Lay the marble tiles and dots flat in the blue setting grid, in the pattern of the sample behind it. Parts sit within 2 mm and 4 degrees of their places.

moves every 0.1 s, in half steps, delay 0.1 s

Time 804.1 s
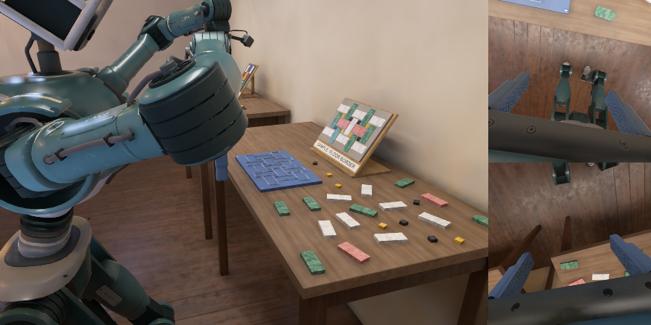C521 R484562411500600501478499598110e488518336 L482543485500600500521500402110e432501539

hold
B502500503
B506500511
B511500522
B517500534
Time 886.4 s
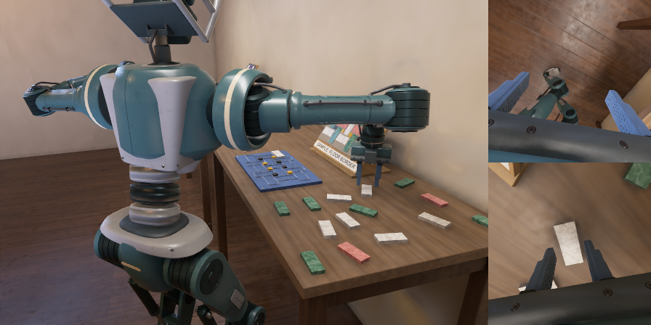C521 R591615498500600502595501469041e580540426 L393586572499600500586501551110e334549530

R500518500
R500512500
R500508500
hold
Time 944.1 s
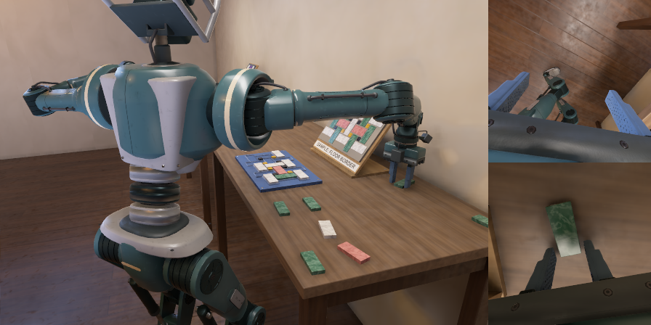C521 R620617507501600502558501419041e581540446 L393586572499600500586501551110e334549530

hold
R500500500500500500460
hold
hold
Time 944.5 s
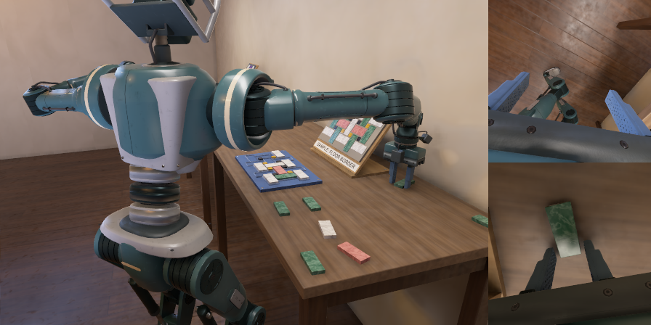C521 R620618507501600502558501419034e581540446 L393586572499600500586501551110e334549530

hold
hold
hold
R500490500
R499476499500498500500
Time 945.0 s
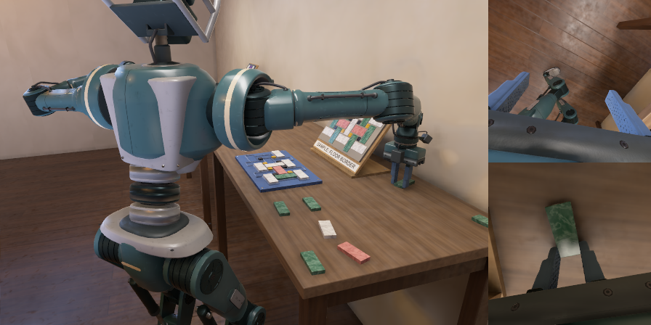C521 R620618507500600502558501419029e581540445 L393586572499600500586501551110e334549530

R490464496501488499500
R480462491500476500500
R471470487500466500500
R462480484500462500500
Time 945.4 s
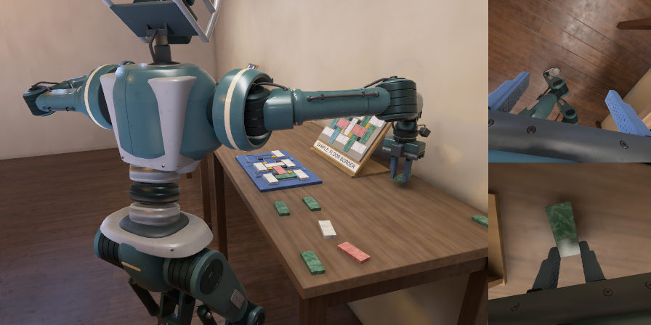C521 R617611505501600502567501426029e581537440 L393586571499600500586501551110e334549530

R458490482500462500500
R456494487499462501500
R455498488499460501500
R456498489500460500500
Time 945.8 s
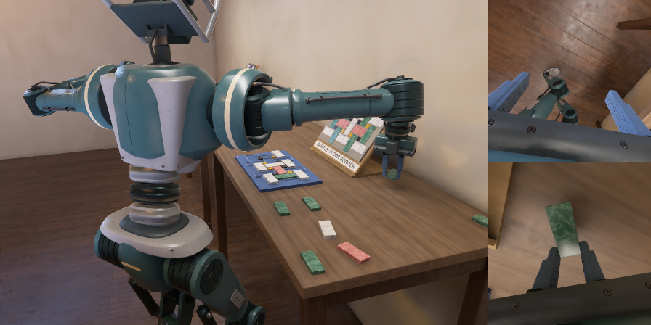C521 R608609502501600502585500448029e581537432 L393586571499600500586501551110e334549530

R455500491501460501500
R455500496501460501500
R455500499500460500500e497494489
R455498502500462500500
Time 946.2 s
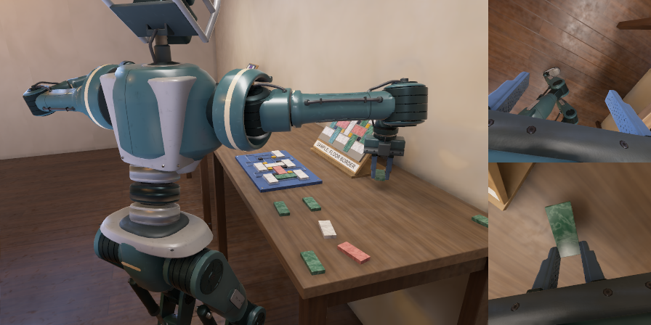C521 R599609501500600502597500475029e580537428 L393586571499600500586501551110e334549530

R455498505500460500500
R455500508499460501500
R456500512499460501500
R456500515500462500500
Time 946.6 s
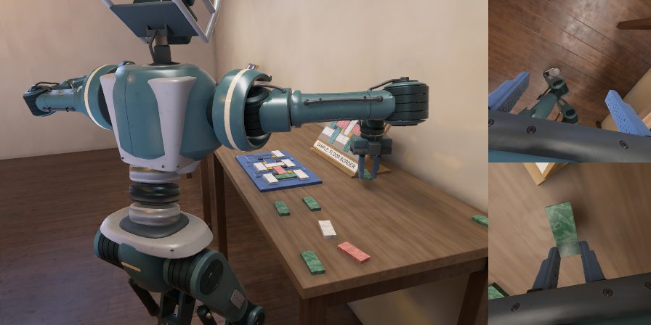C521 R589609502500600502600500504029e580537429 L393586571499600500586501551110e334549530

R457500516500462500500
R460500519500460500500
R461500523500460500500
R461500526501460501500
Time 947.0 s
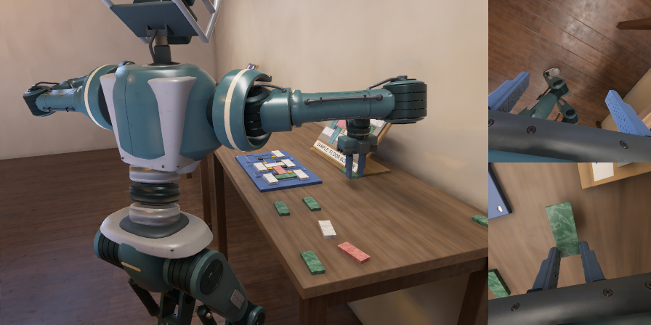C521 R580609506500600502595499533029e581536432 L393586572499600500586501551110e334549530

R463500528501460501500
R463500528500460500500
R464500529500462500500e501488535
R466500531500462500500
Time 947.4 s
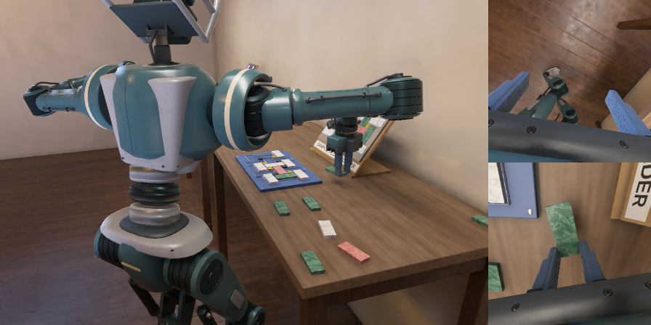C521 R572609511500600502581499558029e581535439 L393586572499600500586501551110e334549530

R467498532500460500500
R467500532500460500500
R468500533500462500500
R470500535500460500500
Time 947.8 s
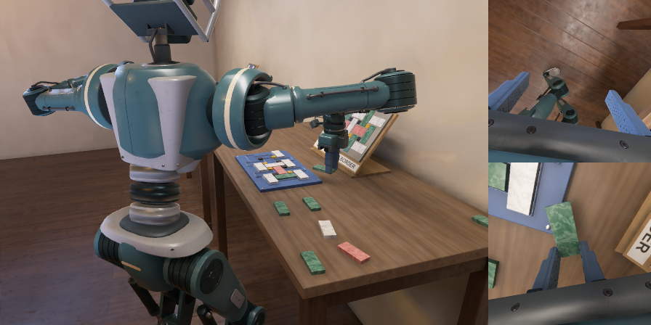C521 R565609518500600502561498579029e581534447 L393586572499600500586501551110e334549530

R470500535500460500500
R468500533500460500500
R470500532500462500500
R471500533501462501500e489490541
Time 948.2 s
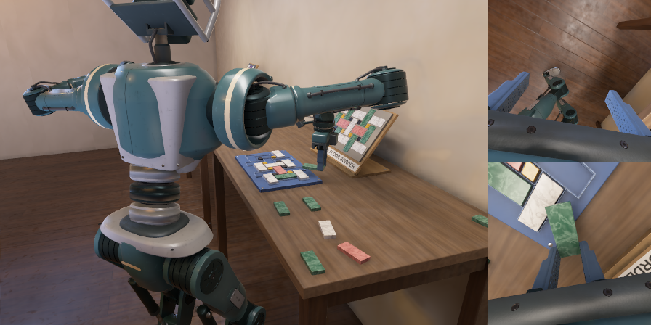C521 R559609525500600502536498593029e580534456 L393586572499600500586501551110e334549530

R470500535501460501500e488492542
R470498535500460500500
R468500533500462500500
R470502532500462500500
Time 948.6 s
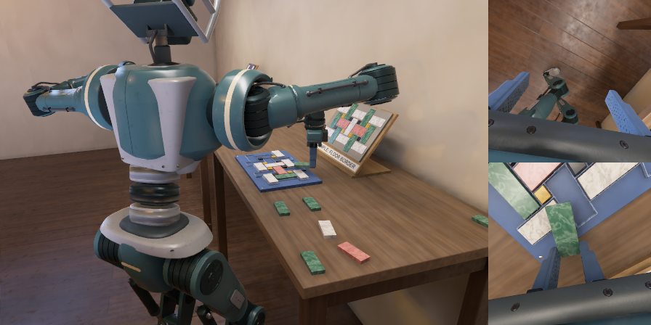C521 R553609532500600502508498600029e577533465 L393586572499600500586501551110e334549530

R471506531500460500500
R476508526500462500500
R483508520500468500500
R490504510500478500500
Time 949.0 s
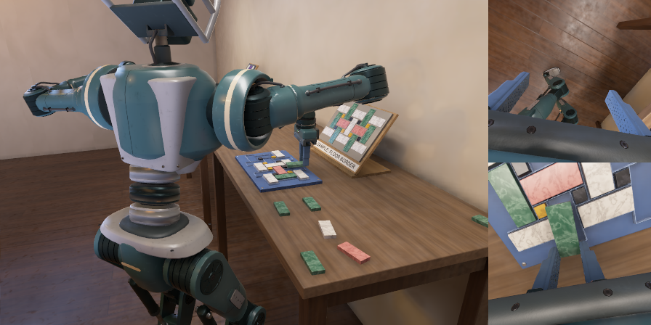C521 R547610538500600502480498598029e575534472 L393586572499600500586501551110e334549530

R496502504500490500500
hold
hold
hold
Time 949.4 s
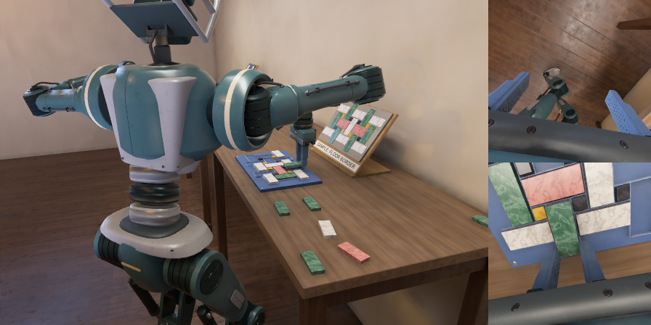C521 R546611539500600501473499596029e574534472 L393586572499600500586501551110e334549530

R499508499499498501500
R499516499
R500518500500500503500
R500514500
R500510500
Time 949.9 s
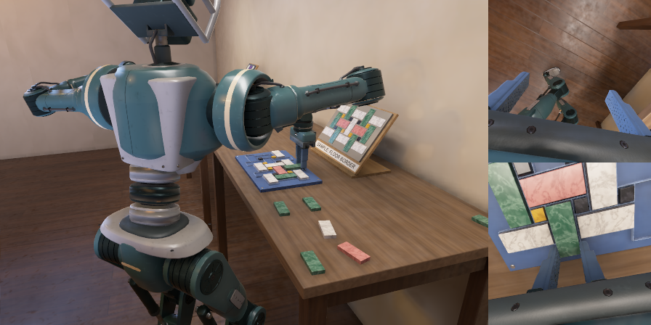C521 R546614539499600501472499596029e574536473 L393586572499600500586501551110e334549530

R500506500
hold
R500502500500500500510
R500502500500500500508
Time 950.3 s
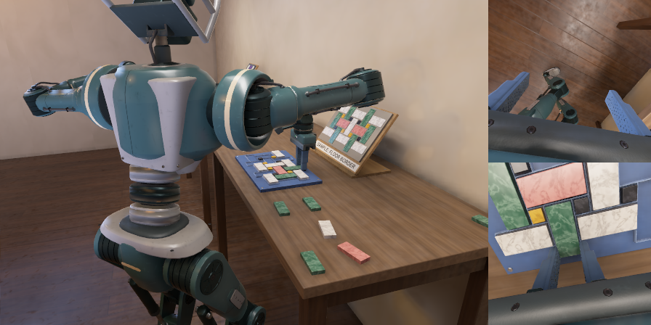C521 R546615539498600501472498596030e574536473 L393586572499600500586501551110e334549530

hold
hold
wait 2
R500488500
R503478497500502500504
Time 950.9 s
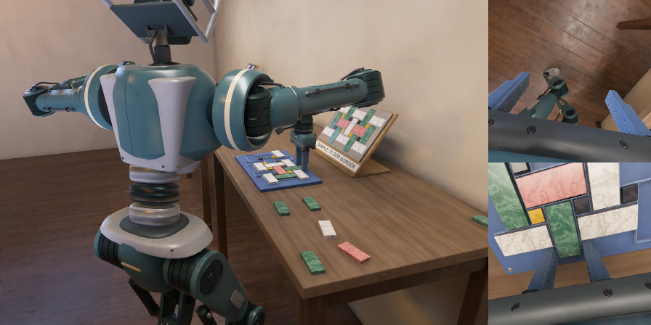C521 R546615539498600501472499596037e574536473 L393586572499600500586501551110e334549530

R519476485500510500500
R540480467500520500500
R564484449499526499500
R580488436499530499500e524492418
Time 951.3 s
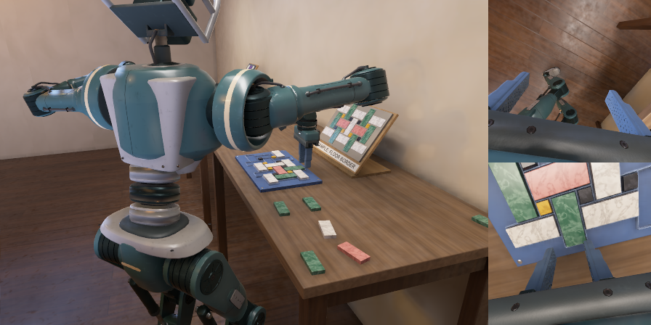C521 R552610535498600501482498598041e578534464 L393586572499600500586501551110e334549530

R586494431500532500500e521494410
R587498429500532500500
R587500429499532499500
R586500431499532499500
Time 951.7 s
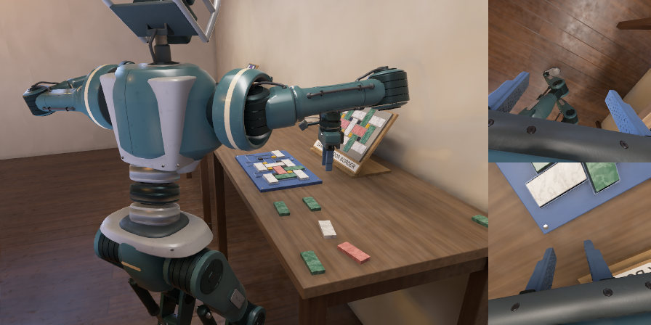C521 R570609520499600502504498600041e581535445 L393586571499600500586501551110e334549530

R585500429499532499500
R585500429500532500500
R585500429500532500500
R587500429499532499500
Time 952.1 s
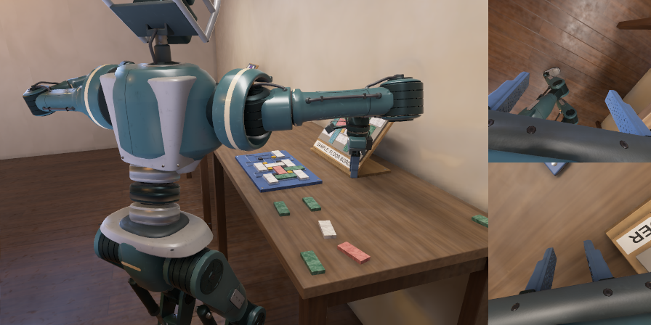C521 R587609506499600502528498596041e581537430 L393586571499600500586501551110e334549530

R585500429499532499500
R585500429499532499500
R583500431500532500500
R585500432501532499500
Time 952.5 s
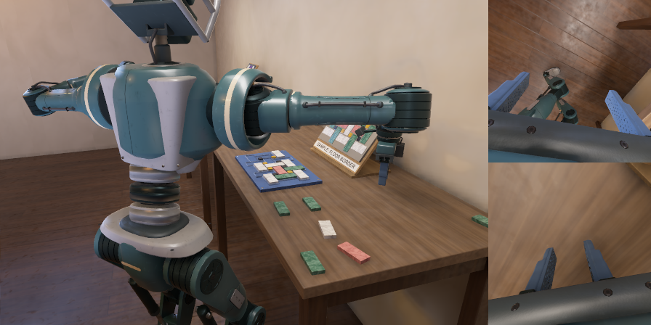C521 R606609491500600502549499587041e579540420 L393586571499600500586501551110e334549530

R585500429500532497500
R585500429499532499500
R583500431500532500500
R585502432500532500500
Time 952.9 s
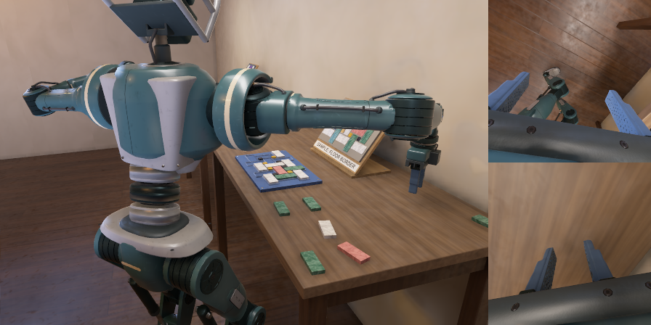C521 R624609476500600502568498573041e577541416 L393586571499600500586501551110e334549530

R585504432499532499500e505494517 Le499500501
R583506433499530499500e508492528
R577508439501530499500
R566516445500530500500
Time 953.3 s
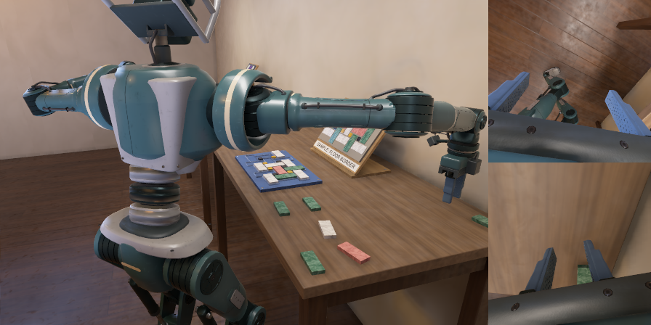C521 R641610462501600502583498555041e579540422 L393586572499600500586501551110e334549530

R546518461499526499500
R527514479499518499500
R513506490
hold
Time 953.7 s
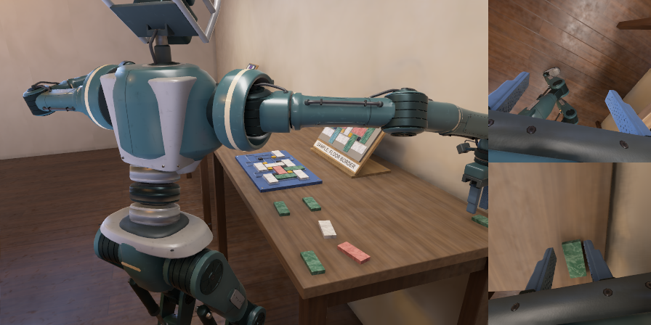C521 R650613454501600502591498541041e580542428 L393586572499600500586501551110e334549530

hold
hold
hold
R500502500500502500500
hold
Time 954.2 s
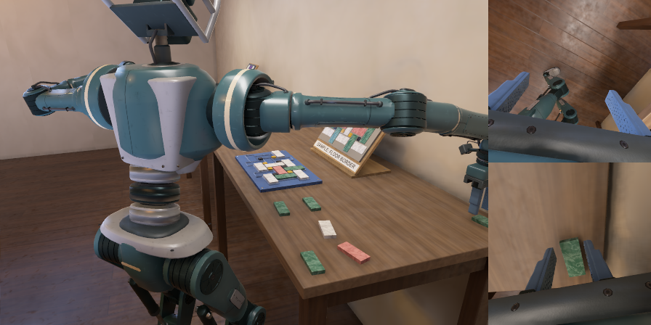C521 R650613454501600502591498541041e580542428 L393586572499600500586501551110e334549530

hold
hold
R499510499
R499520499
R501522499
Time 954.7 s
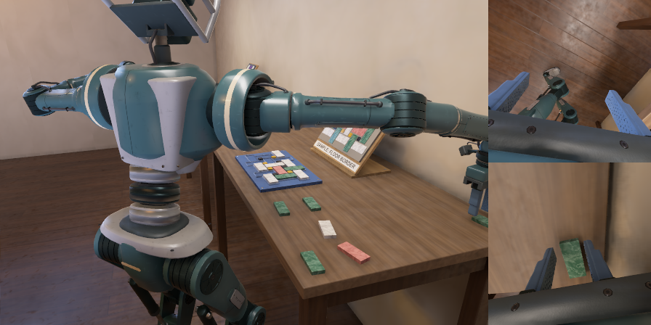C521 R650615454501600502592498540041e580543429 L393586572499600500586501551110e334549530

R501516501
R500512500
R500508500
hold
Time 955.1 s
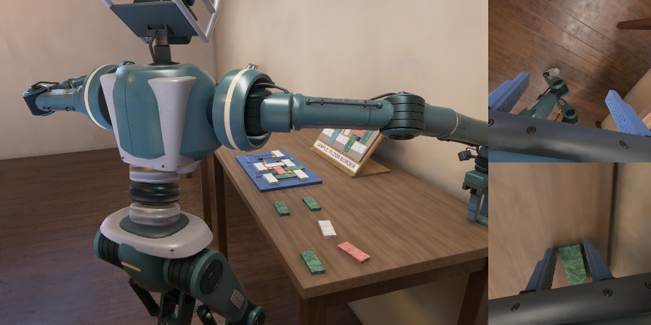C521 R650618454501600502592498540041e581544430 L393586572499600500586501551110e334549530

hold
hold
R500500500500500500460
hold
hold
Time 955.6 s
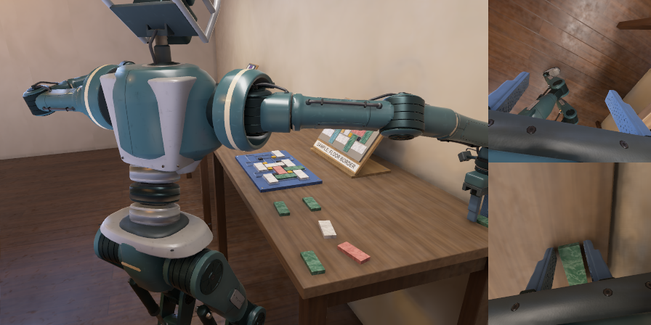C521 R650618454501600502592498540031e581544430 L393586572499600500586501551110e334549530

hold
hold
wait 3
R500490500
R496476501500498500500
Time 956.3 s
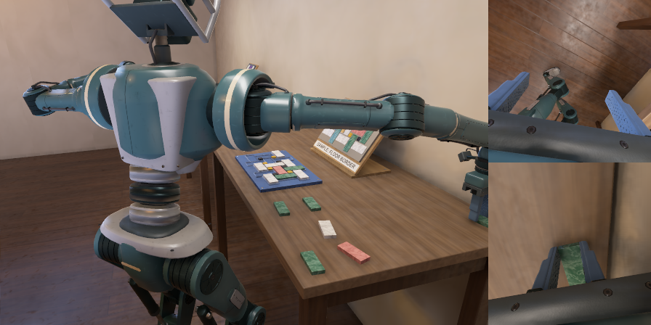C521 R650618454501600502591498540029e581544430 L393586572499600500586501551110e334549530

R477466511500490500500
R456462523500484500500
R429470536500478500500
R410480545500474500500
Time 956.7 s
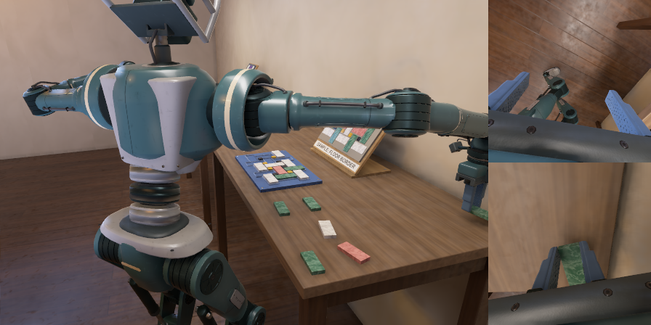C521 R642611458501600502587498550029e578541419 L393586572499600500586501551110e334549530

R402488551500472500500
R400494552500472500500
R399498553499472501500
R397500552499472501500
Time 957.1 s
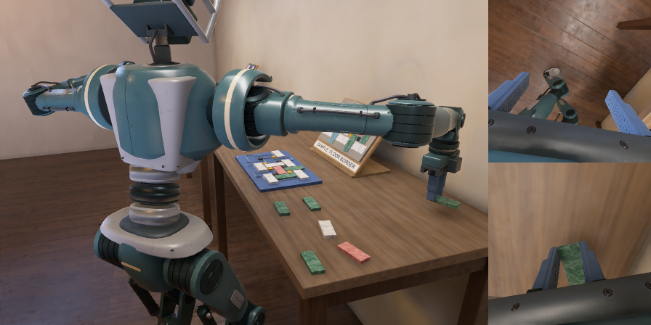C521 R621609469502600502575498566029e575542409 L393586571499600500586501551110e334549530

R399502553499472501500
R399502551500472503500
R400500552500472503500
R400500552501472501500
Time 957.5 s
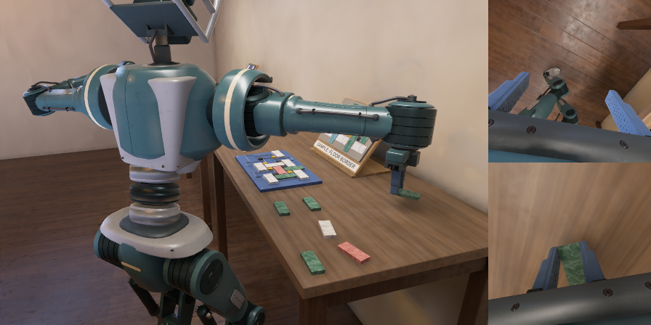C521 R599609480501600501560498580029e575542409 L393586572499600500586501551110e334549530

R400500552500472500500
R400500552500474500500e515486538 Le499500501
R400500552499474501500e516478548
R402500554501472501500
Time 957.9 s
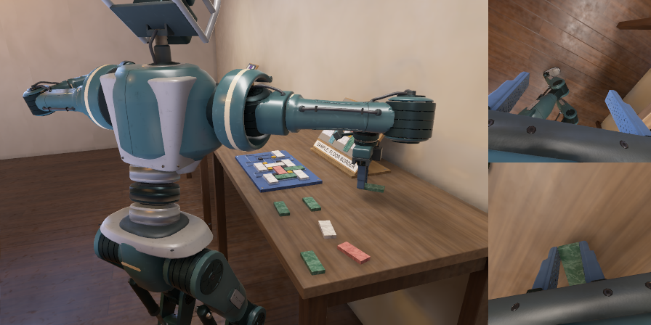C521 R578609491501600501543498590029e577540417 L394586572499600500586501551110e334549530

R400502552501472501500
R399500553501472501500
R399498553499472501500
R400500552499472501500
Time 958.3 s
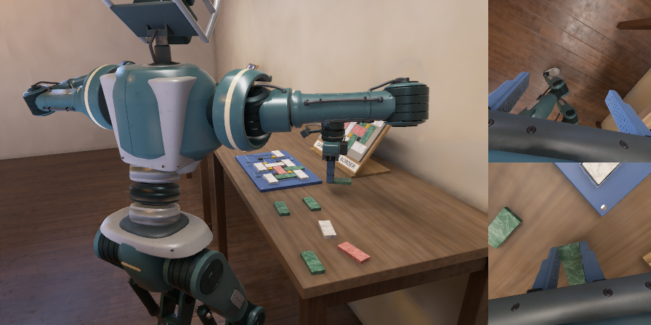C521 R557609502501600501524499597029e581536433 L393586571499600500586501551110e334549530

R399500553501472501500e500482603
R397500552501474501500e493482607
R399498551501474501500e483486611
R400500552501472501500e476490610
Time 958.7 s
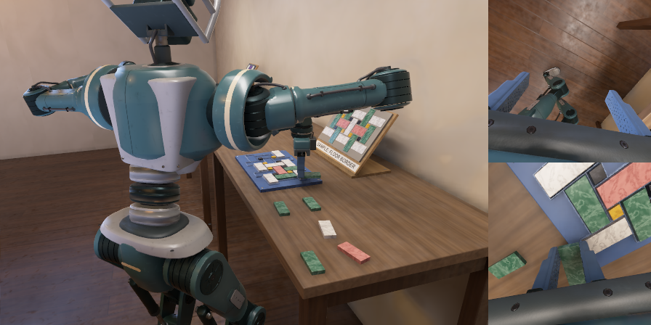C521 R536609512500600501504499600029e580533455 L393586572499600500586501551110e334549530

R400502552501472501500
R400504552500472500500
R407504548500474500500
R419506540500474503500
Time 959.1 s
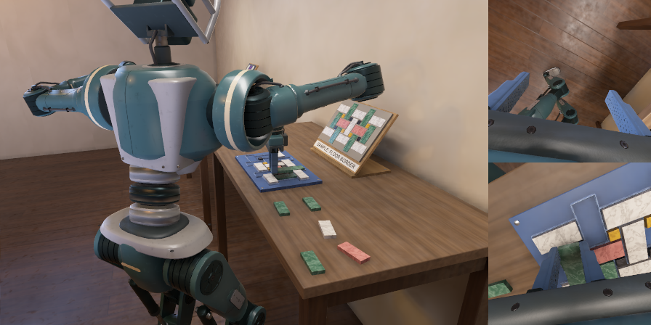C521 R515610523501600500484500599029e571533479 L393586572499600500586501551110e334549530

R444506529500478503500
R469506516501484501500
R487504507
hold
